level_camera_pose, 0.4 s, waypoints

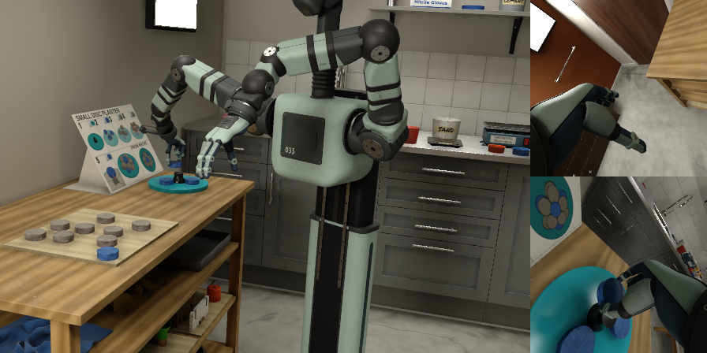R -316 465 2136, 2 100 -2, 48 1 88, 31, tips 12 9 105, 12 68 105, 5 38 53, -8 36 47. L -84 271 1189, 0 100 0, 68 0 74, 81, tips 13 10 103, 18 -89 104, 3 -89 105, -11 -90 102. Base. Camera 549, 1 23 97, 100 -6 0
R421616784502600498548501588031t500500500i500500500m500500500r500500500 L479568547500600500568500574081t500500500i500500500m500500500r500500500 B500500500

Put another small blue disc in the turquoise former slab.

R422616790501600499551500586015t502518497i502482497m500500501
